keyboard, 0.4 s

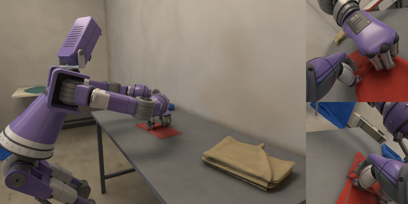R -18 457 1246, 0 100 1, -55 -1 84, 0, tips 17 36 123, 25 51 125, 3 51 124, -13 49 123. L 71 457 1299, 6 100 2, -55 1 84, 0, tips 17 -40 123, 22 -55 125, 4 -54 125, -13 -50 122. Base. Camera 1273, 0 22 98, 100 1 0

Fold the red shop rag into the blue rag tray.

R> r23 e1 l1 L> r23 s1 thumb 0 -2 -1 index 0 1 -1
